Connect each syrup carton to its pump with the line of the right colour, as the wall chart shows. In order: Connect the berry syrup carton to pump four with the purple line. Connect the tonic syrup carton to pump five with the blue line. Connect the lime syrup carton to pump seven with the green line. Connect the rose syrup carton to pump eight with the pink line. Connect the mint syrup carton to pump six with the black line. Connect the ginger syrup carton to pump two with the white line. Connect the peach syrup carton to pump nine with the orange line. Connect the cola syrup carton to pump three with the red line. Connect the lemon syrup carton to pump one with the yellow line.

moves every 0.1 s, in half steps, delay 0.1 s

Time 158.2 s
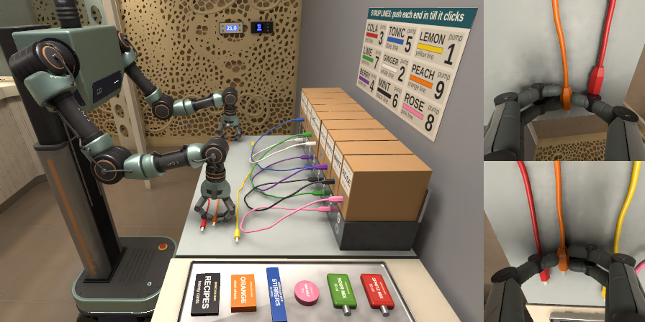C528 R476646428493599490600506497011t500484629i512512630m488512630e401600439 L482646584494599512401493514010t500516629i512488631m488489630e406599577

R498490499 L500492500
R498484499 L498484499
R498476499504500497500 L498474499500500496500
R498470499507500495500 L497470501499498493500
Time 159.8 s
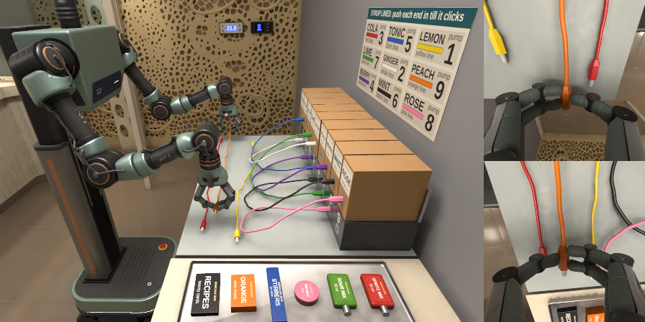C528 R481630428510599495599490497009t500486630i512511631m488512631e400599433 L486631584511599511401510510009t500516629i512489631m488489631e404600579

R542416507488490471500t500511493m500491495 L540414492499502472500t500492496i500507497m500507497
R532426513490476476500 L530424487500518475500
R519440519490460481500t500512493i500490494m500490495 L516440479501534480500
R506452526491446484500 L504452472506550485500t500491495i500508496m500508496
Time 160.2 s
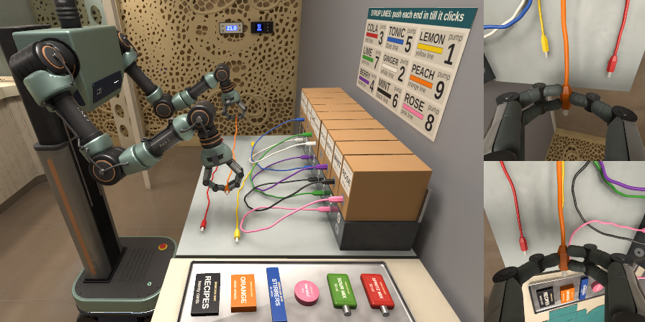C528 R489615431529595491595473515009t500486630i512511631m488512631e402598436 L493615581529595508406527521009t500515630i512490632m488490631e407598579

R497462530491440488500t500513492i500489493m500489494 L496462469509560487500
R495464531490438490500 L493464467508564489500t500489494i500509495m500509495
R496466532490436490500 L493466467508566489500
R496468532491436488500t500514491i500488493m500488493 L496468469508564489500
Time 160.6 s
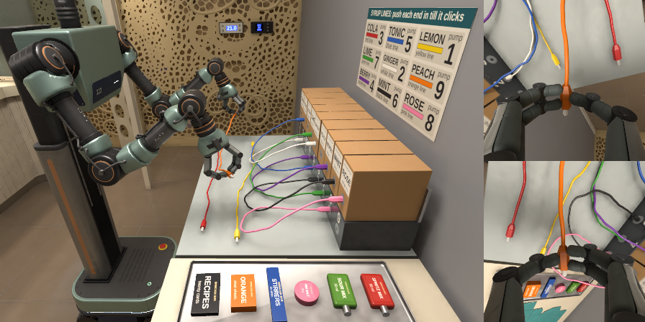C528 R489608437538592499579468553008t500486630i512511631m488512631e401599436 L493608575538592499425532558008t500515630i512490632m488490631e405599579

R496470528492442489500 L497470471509556491500t500488493i500510494m500510494
R497474523493452492500t500515490i500487492m500487493 L494472477506546492500
R498480517496466495500 L495480484504534493500
L497492494t500487492i500511493m500511493
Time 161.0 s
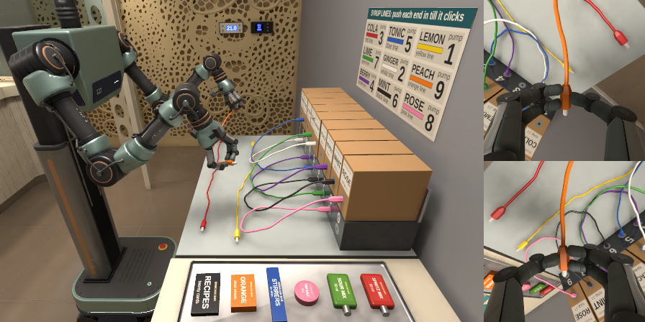C528 R488602443543590510548468582008t500486630i512511631m488511631e401599434 L492602568543590488457532584008t500515630i512490632m488490631e405599580

R498496504500496500500t500516489i500486491m500486492 L498498499500504500500
Lt500486491i500512492m500512492
R498498499t500517488i500485490m500485491
hold
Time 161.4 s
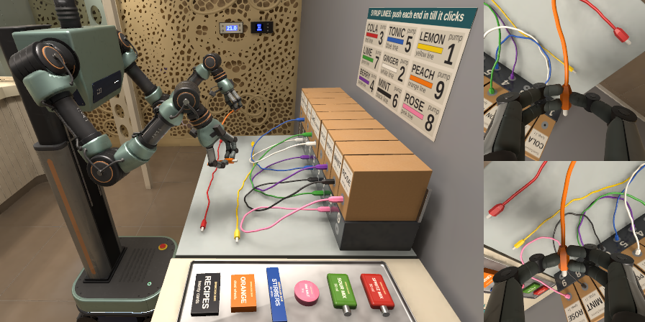C528 R488602443543590511547468583008t500486630i512511631m488511631e401599434 L492602568542590487459532585008t500515630i512490632m488490631e406599580

Lt500485490i500513492m500513492 B503497500
Rt500518487i500484490 B508489500
Lt500484489i500514491m500514491 B514480500
Rt500519486i500483489m500484490 B521471499
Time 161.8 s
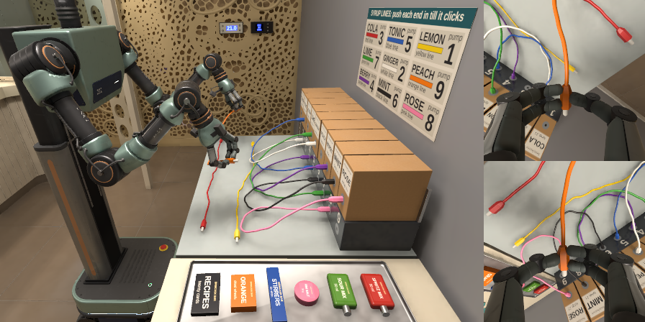C528 R491601440543590510547468583008t500486630i512511631m488511631e404599430 L495602565543590487458532585008t500515630i512490632m488490631e409599576

B527462499
Lt500482488i500515490m500515490 B532456499
B535451499
B538447499
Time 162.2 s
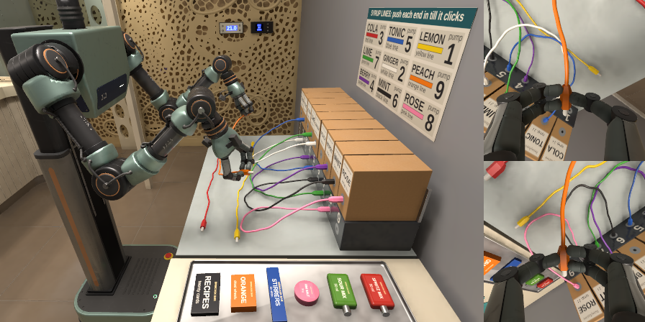C528 R502602423543590511547468582008t500486630i512511631m488511631e413598417 L506602548542590487459532585008t500515630i512490632m488490631e418599563

B539445499
Lt500481487i500516489m500516489 B539445499
B538447499
Lt500480486i500517489m500517489 B537449499
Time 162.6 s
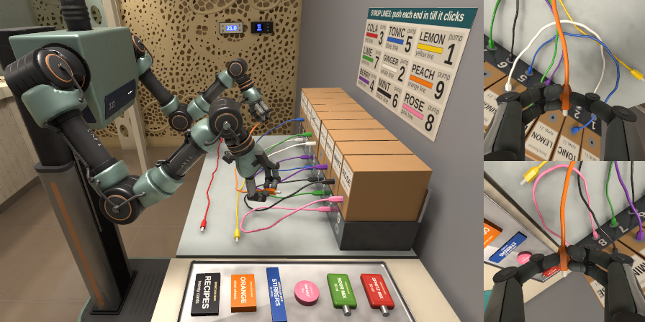C528 R518602398543590511547468582008t500486630i512511631m488511631e428599393 L522602523542590487459532585008t500515630i512490632m488490631e433599540

B533455499
B529460499
B524466499
B518475499
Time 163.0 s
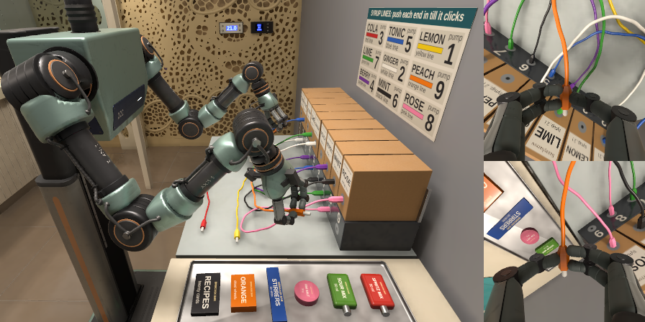C528 R531602379543590511547468582008t500486630i512511631m488511631e442599373 L536602503542590487459532586008t500515630i512490632m488490631e447599519

B512483499
hold
hold
hold
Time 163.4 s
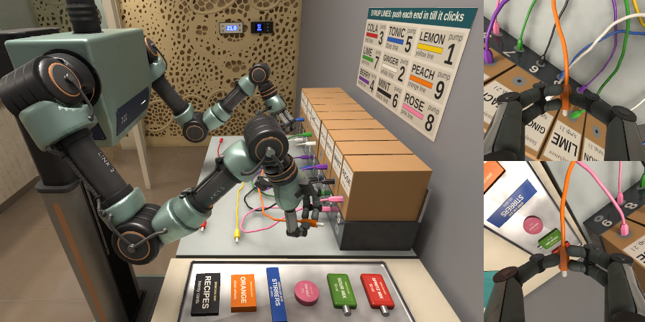C528 R534602372543590511548468582008t500486630i512511631m488511631e447599365 L540602497542590487459531586008t500515630i512490632m488490631e453599511

hold
hold
hold
hold
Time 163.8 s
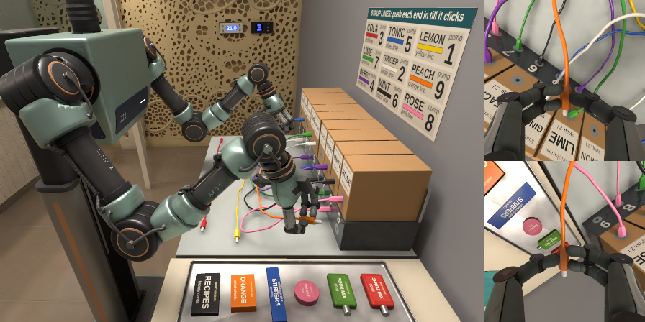C528 R534602373543590510548468582008t500486630i512511631m488511631e447599365 L539602498542590487459532586008t500515630i512490632m488490631e453599511

hold
hold
hold
hold
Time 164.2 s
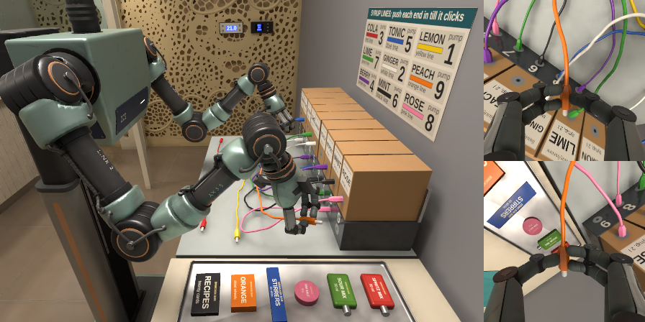C528 R534602373543590510548468582008t500486630i512511631m488511631e447599365 L539602498542590487459532586008t500515630i512490632m488490631e453599511

R507502508511486501500 L504500480503512499500
R513506518523470503500 L508502459504526500500
R519512524535456507500i500483488m500483490 L512504440504538500500
R525514529542448507500 L514504428507544499500
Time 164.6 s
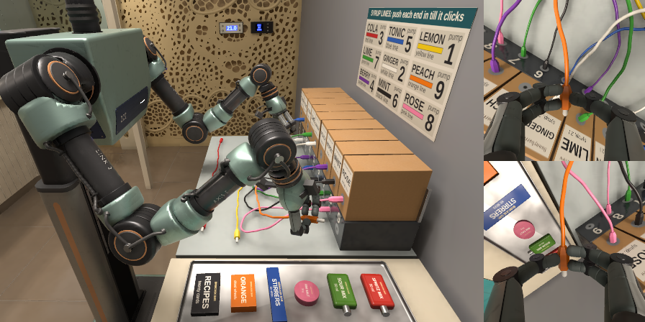C528 R537603377536588531533457584008t500486630i512511631m488511631e449595358 L541603490540590482474530592008t500515630i512490632m488490631e455598504

R528516533545446506500 L516504424509548500500
R528520533545446506500 L516506427508546502500
R525536534536456506500 L520514442511538508500
R523558537528468504500 L524520456518528517500
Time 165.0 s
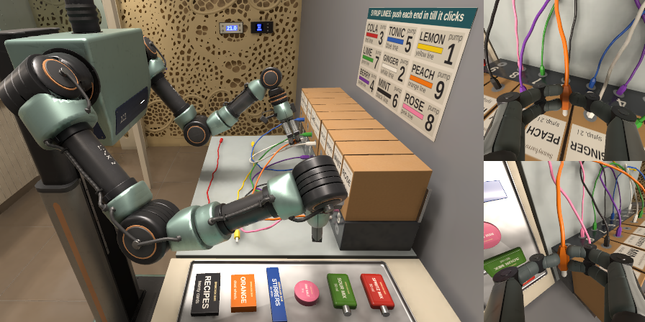C528 R542607383516576563507435576008t500486630i512511631m488511631e456590355 L544604476532592476502524597008t500515630i512490632m488490631e459596494

R517582536515482501500 L526526473525516525500
R514598537 L526530485530508528500
R510592540500498500500 L521526495528502524500
R509572546 L514518499520500518500
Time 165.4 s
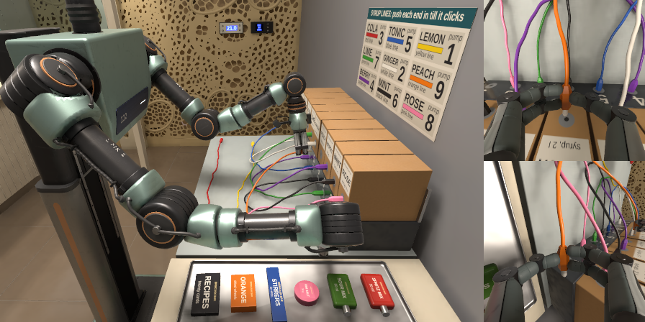C528 R546626391507569572500428569008t500486630i512511631m488511631e463586362 L550611471512599492510507599008t500515630i512490632m488490631e468586483

R508550557 L506508501511500508500
R506532560 L501502503504500502500
R505520555
R505514541 Li500518488m500518488
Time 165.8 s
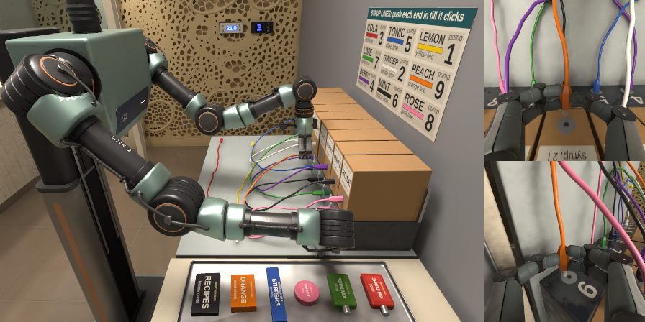C528 R548637404507569572499428569008t500486630i512511631m488511631e465586371 L551613471506600499510500599008t500515630i512490632m488490631e473581481

R503508524
hold
hold
hold
hold
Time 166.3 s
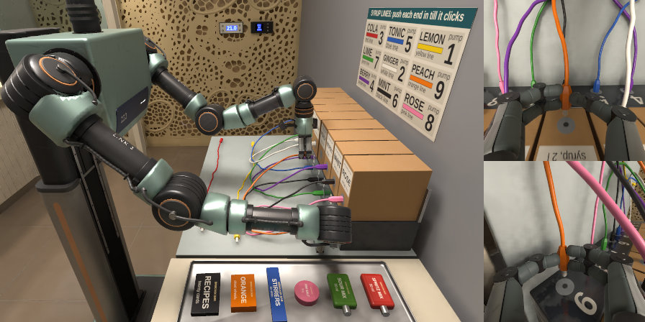C528 R549638407507569572500428570008t500486630i512511631m488511631e466586373 L551613471507600499510500600008t500515630i512490632m488490631e473581481

hold
hold
R512496499499500502500 L512498499501496503500
R523496499501502503500 L523496499502492505500
R526496503500504500500 L527496501500492504500
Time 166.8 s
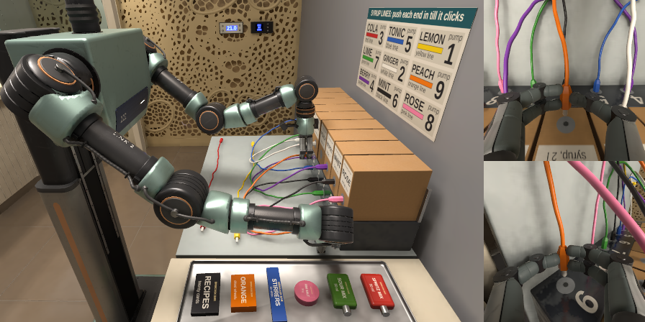C528 R551638407506569572500428570008t500486630i512511631m488511631e467584373 L553613471505600500508500600008t500515630i512490632m488490631e474580481

R517500502499506497500 L520498501
R512498502498506495500 L513496500
R511496501499506493500 L509496500
R509496500499506493500 L511496501
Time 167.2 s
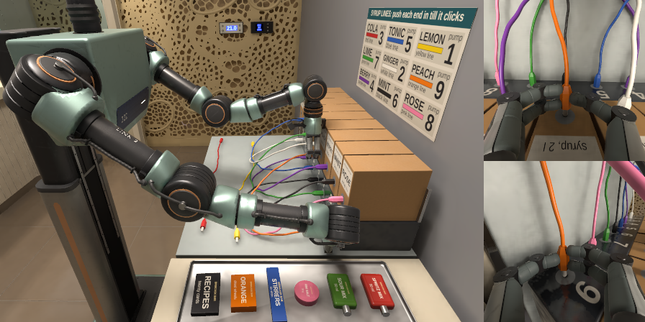C528 R556638407511569571501428570008t500486630i512511631m488511631e471580373 L558613471504600500505500600008t500515630i512490632m488490631e479573483

R507496499500506496500 L509498500
R505496498 L507496499
hold
L502496501
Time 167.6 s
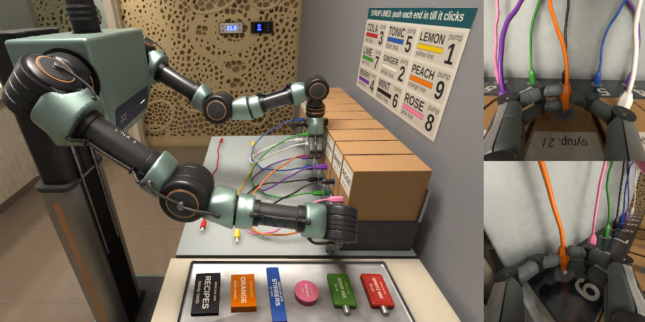C528 R557638407514569571502428570008t500486630i512511631m488511631e471581373 L559613471503600500505500600008t500515630i512490632m488490631e480572483

hold
R502494496 L502496501
R506494497500502496500 L507496499500500496500
R514494496499504493500 L513496500499500493500
R519492494500504496500 L516496500
R519492494 L518496501
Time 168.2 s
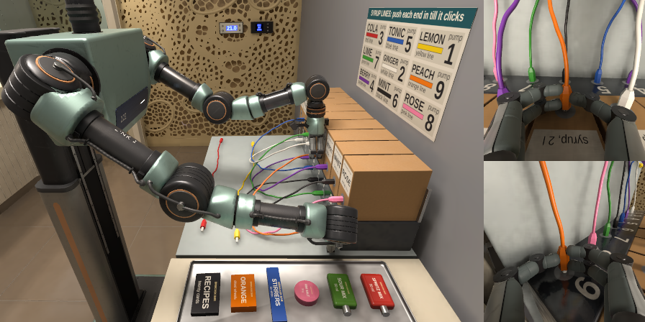C528 R558638407516569571501428569008t500486630i512511631m488511631e471581373 L560613471505600499506500600008t500515630i512490632m488490631e480572483

R523494494 L522496501
R525494495 L525496500
R525494495 L523496499
R522494496 L521496500
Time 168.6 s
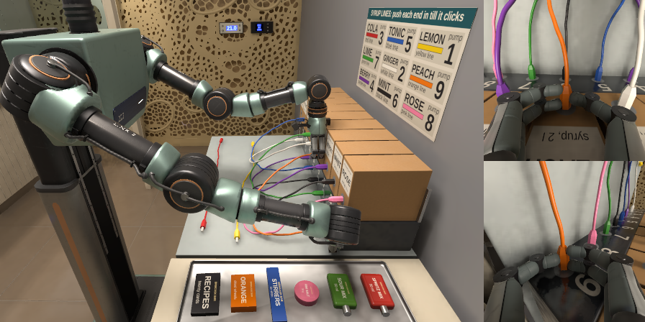C528 R559638407516568571501428569008t500486630i512511631m488511632e475575373 L562613471505600499505500600008t500515630i512490632m488490631e482568484

R518494496
L518496501
R509494496 L509496500
R497494496 L500496500
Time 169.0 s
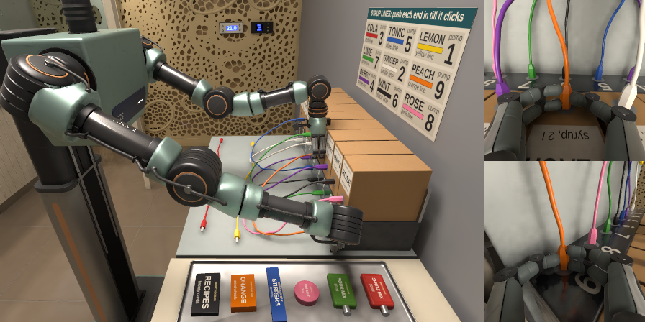C528 R560638407516568571501428569008t500486630i512511631m488511632e477572373 L562613471506600499505500600008t500515630i512490632m488490631e482568484

R493494496 L495496502
R490494497 L490496501
R490494497
R490494497
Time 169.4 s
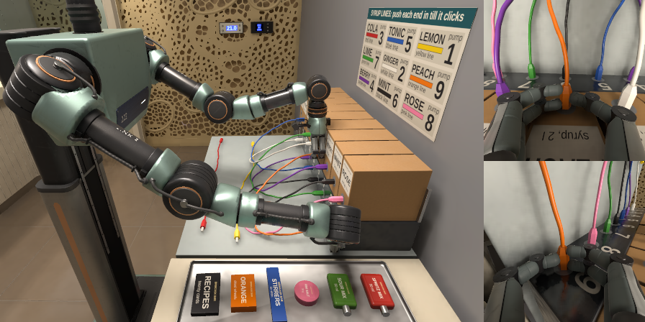C528 R560638407517569571501428569008t500486630i512511631m488511632e472579373 L562613471507600499505500600008t500515630i512490632m488490631e480571483

hold
hold
hold
hold
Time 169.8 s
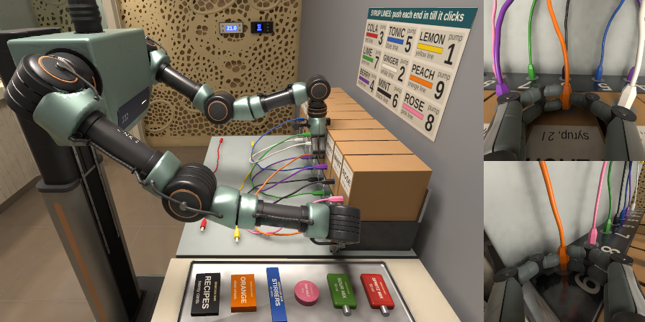C528 R560638407517568571501428569008t500486630i512511631m488511632e471580373 L562613471506600499506500600008t500515630i512490632m488490631e480572483

Rt500520485i500484490m500483488
hold
R490496497t500514491i500489494m500488493 Lt500486491i500512493m500512493
R495496497t500503498i500497499m500497499 L497496501t500497498i500503498m500503498
R497496496t500499500i500501500m500501500 L500496500t500501500i500499500m500499500
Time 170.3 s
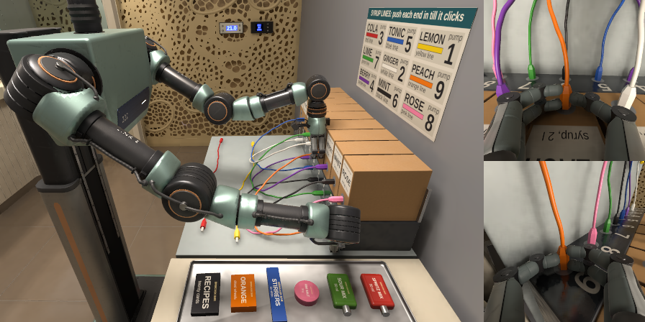C528 R559638407517568571501428569008t500486630i512511631m488511632e471580373 L561613471506600499506500600008t500515630i512490632m488490631e480572483

Rt500497500i500502500m500503500 L502496501t500503500i500498500m500497500
R498494495t500496499i500504499m500504499 L502496501t500504500i500496500m500496500
R495490484t500495499i500506499m500506499 L500494500t500505500i500493500m500493500
R490482467t500491500i500512499m500511499 L496488500t500505499i500491499m500490499
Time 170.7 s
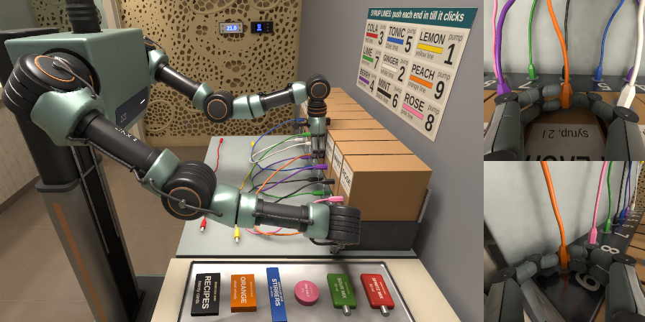C528 R559637406517568571501428569014t500482630i512514631m488514632e472579373 L562613471506600499506500600014t500518630i512487632m488487631e481571483

R481470447t500493500i500509500m500509499 L488478501499500497500t500503499m500490499
R473460436t500496500 L479474500494500494500i500496499
R468446433m500502500 L465474502484500487500m500499500
R461438441 L456478506479500480500m500502500
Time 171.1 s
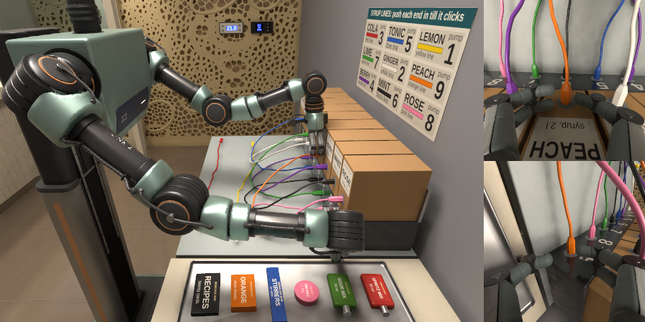C528 R555629392517569571501428569031t500475630i512523630m488524631e466584364 L558608471512599494506505600027t500522629i512480631m488477630e477577484

R456428451500502500500 L444484515472492476500t500499500
R454420464499502502500 L435490524467484478500
R445420468498510508500t500503499i500499500m500498499 L420496539464472483500
R432434470494520515500t500507497i500495498m500495497 L410498554465456493500
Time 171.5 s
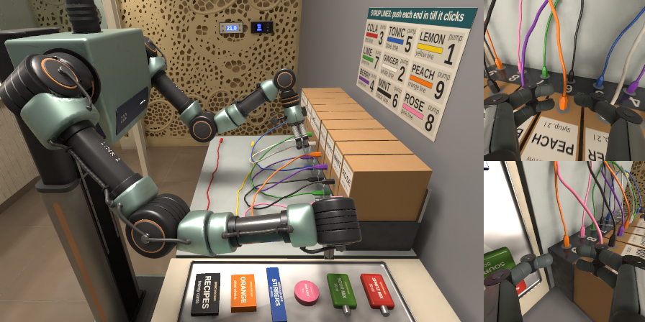C528 R547615384518569570503429570031t500475630i512523630m488524631e459588357 L548605474528593477500524597025t500521629i512479631m488479630e465590489

R418454472492534523500t500503499i500498499m500498499 L399500566466444509500
R409474471488548530500t500506498i500495498m500495498 L397498569467442523500
R404488471487556536500t500499501i500500501m500500501 L395498573472440535500
R404492471487558536500t500501500i500497500m500497500 L397500574479440539500
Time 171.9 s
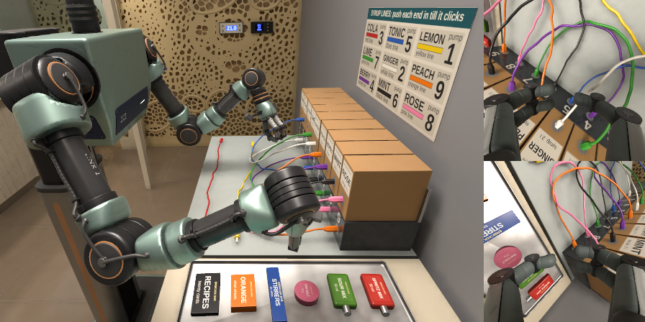C528 R529607377524578558536438570021t500481628i512520629m488520629e444593346 L527605487532589468461543581024t500521629i512479631m488479630e447602510

R402494470486558538500t500497502i500501502m500501502 L398500577488438539500
R404494471485558537500i500501501m500501501 L399498573498438538500
R409494471485556537500 L404498569502442538500
R421494473487550532500 L418498560500450538500
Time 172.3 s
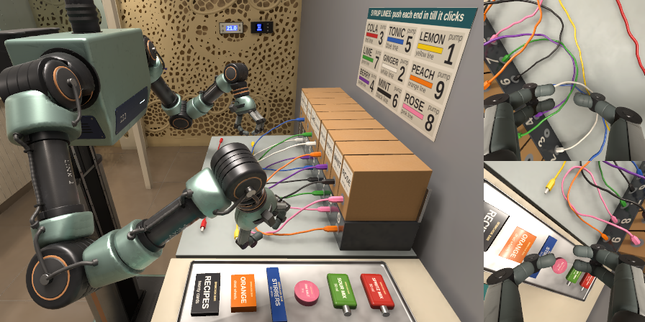C528 R507606370521591536580463547024t500479629i512520630m488520630e426590332 L502605504519595475417529548024t500521629i512479631m488479630e431593546

R429496476489544528500 L427500556498454538500
R426496476488546530500 L433500553503456533500
R417494473488552535500 L437498546513458527500
R419494473487550532500 L454496530511472517500
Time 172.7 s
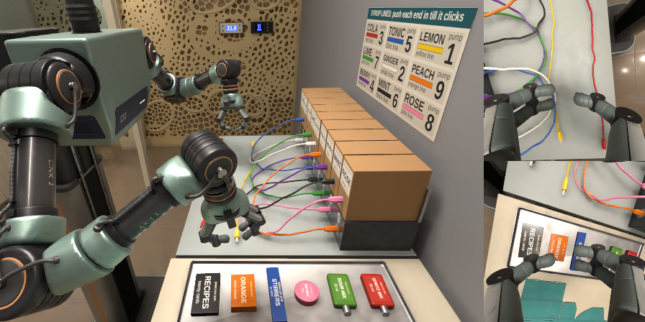C528 R493606365512596524596482522024t500479629i512520630m488520631e420585325 L489606514504598480403509522024t500521629i512479631m488479630e424577564

R430496474489542528500 L479496514505488507500
R458496484493526517500
R483498493498512508500
hold
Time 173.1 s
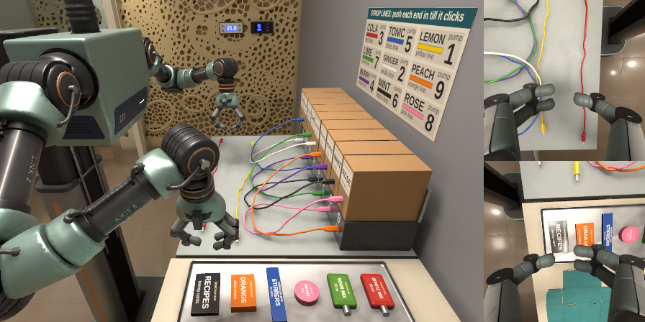C528 R480605361501599515600499497024t500479629i512520630m488520631e415575315 L485605516501599484401503513024t500521629i512479631m488479630e422567571

hold
R497498501
B500504500
B500514500
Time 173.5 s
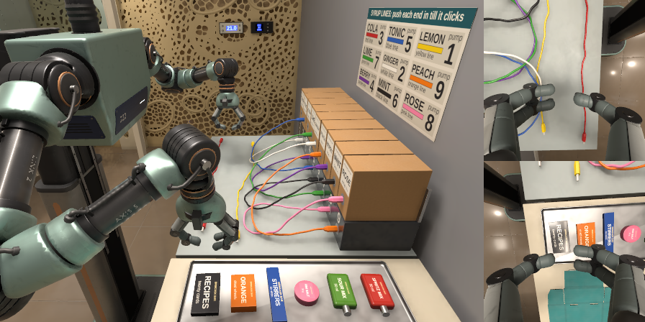C528 R480605361501599516600500497024t500479629i512520630m488520631e415574315 L485605517501599484401503513024t500521629i512479631m488479630e422568571

B499528501
B499540501
B499551502
B499559502
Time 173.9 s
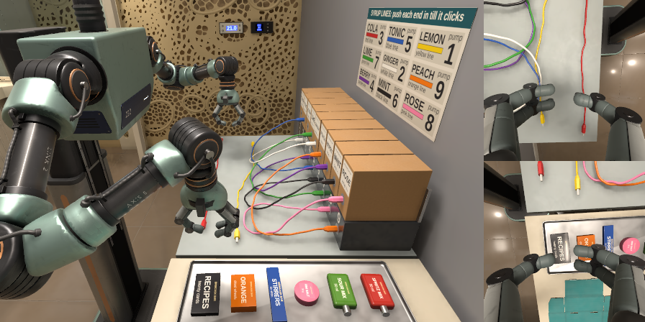C528 R481605377501599516600500497024t500479629i512520630m488520631e416575331 L485605532501599485401503513024t500521629i512479631m488479630e422567587

B498563502
B499563502
B499562502
B499557502
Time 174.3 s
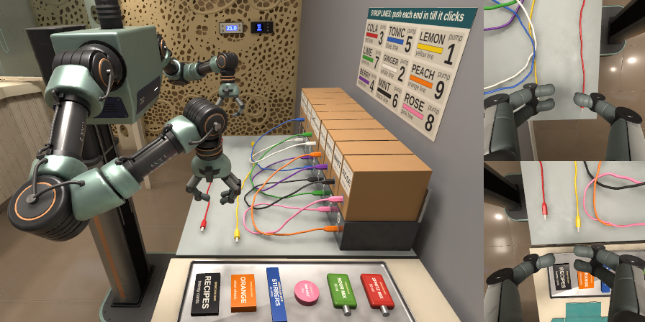C528 R482605405501599516600500498024t500479629i512520630m488520631e417574358 L485605561501599484401503512024t500521629i512479631m488479630e422568614

B498549502
R497500496500500500500 B499540501
B499529501
R498500492 B500516501
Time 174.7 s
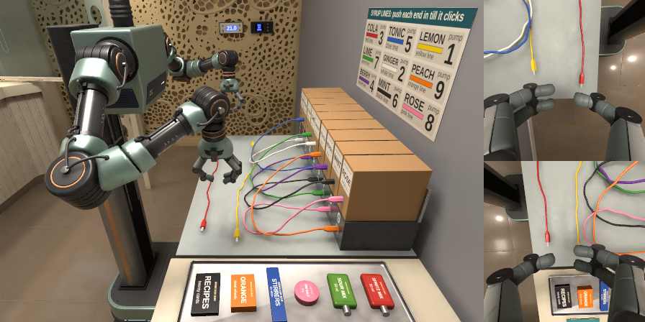C528 R482605424500599515600500498024t500479629i512520630m488520631e417575377 L485605580501599484401503512024t500521629i512479631m488479630e421568632

hold
hold
hold
hold
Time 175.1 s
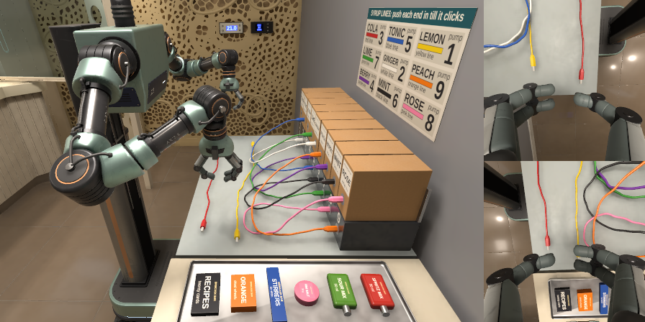C528 R482606423500599516600500498024t500479629i512520630m488520631e417574378 L485605579501599485401503512024t500521629i512479631m488479630e421568633

hold
hold
hold
hold
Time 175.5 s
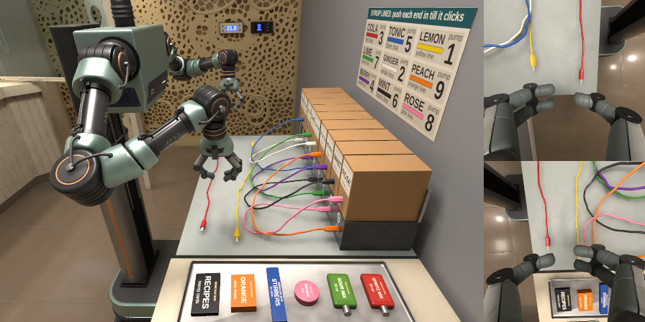C528 R482605425500599516600500498024t500479629i512520630m488520631e417575378 L485605580501599484401503511024t500521629i512479631m488479630e421568633

hold
R472518501496502500500 L479520493
R445540505488502501500 L459548487502498501500
R435564503488502501500 L444570486506496501500
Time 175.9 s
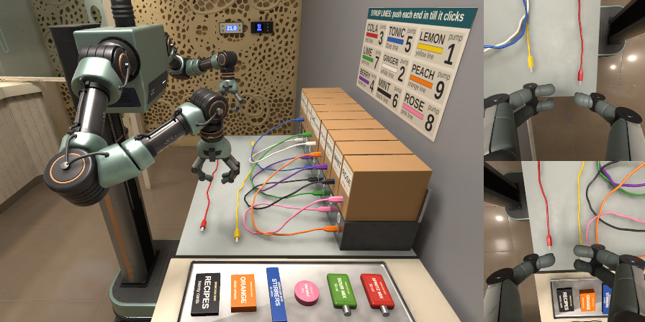C528 R479608424500599513600500497024t500479629i512520630m488520631e415573376 L482609579501599485401502511024t500521629i512479631m488479630e420566634

R440580502491502500500 L444582486509498500500
R456586501 L456582490512500499500
R475574500 L469568495510500499500
R489546499 L483540498507500499500
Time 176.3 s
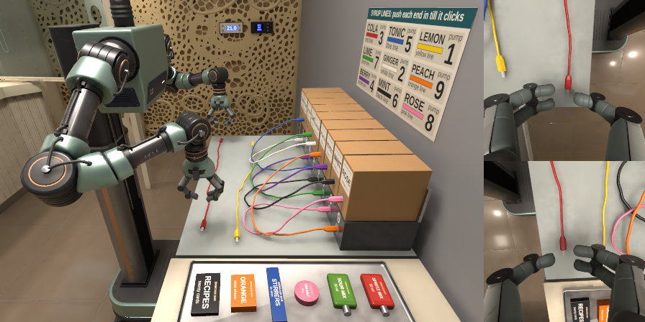C528 R468625425500600508600500496024t500479629i512520630m488520631e402575378 L472625577501600491401502510024t500521629i512479631m488479630e407580625

R496516500497500501500 L493514501
hold
hold
hold
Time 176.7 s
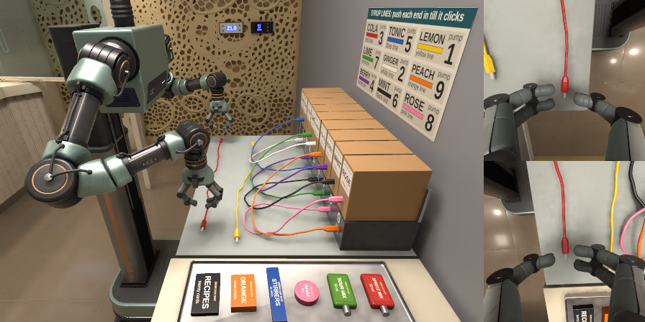C528 R467629425500600507600501496024t500479629i512520630m488520631e398581383 L471629577501600493401502510024t500521629i512479631m488479630e402586619

hold
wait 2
R501500503
hold
R500498500
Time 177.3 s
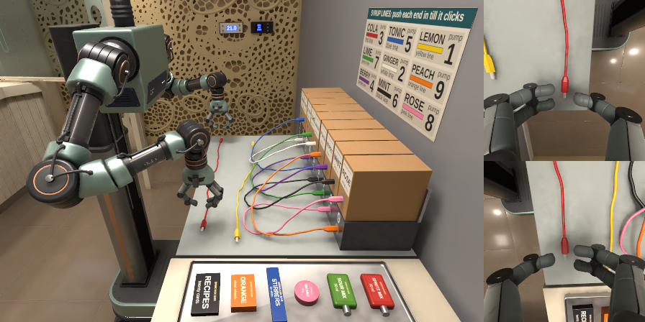C528 R468629425500600507600500496024t500479629i512520630m488520631e398582384 L471629577501600493401502510024t500521629i512479631m488479630e403586619

hold
hold
R499522497492500498500 L499522502509498500500
R498544495483500498500 L499544502518498501500
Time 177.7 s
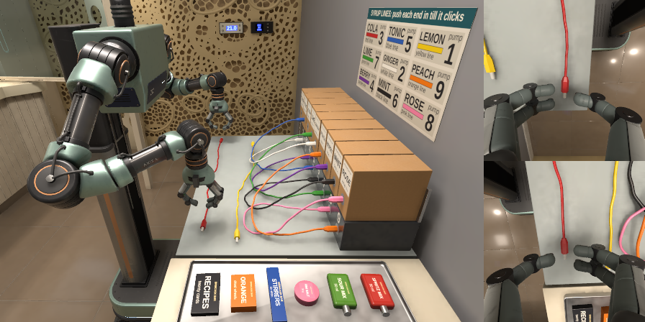C528 R468631425500600504600500496024t500479629i512520630m488520631e397585388 L471631577501600496401502510024t500521629i512479631m488479630e401589615

R496556495479502500500 L497558501521498500500
R497562494479502500500 L496562503521500500500
R496556495484500500500 L495558504516500500500
R496540495 L497542505509500500500
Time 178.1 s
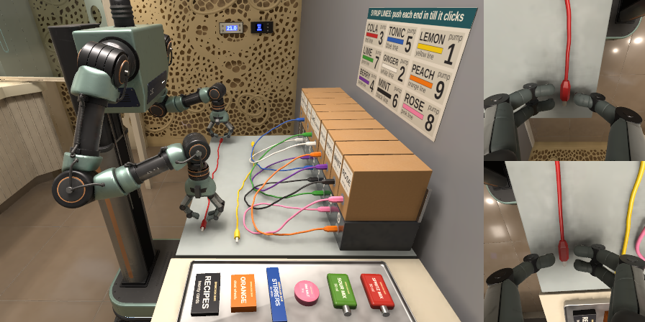C528 R468642423500600493600500495024t500479629i512520630m488520631e393598407 L471642578501600507400500509024t500521629i512479631m488479630e396601594

R496524498 L498526504504500500500
hold
hold
hold
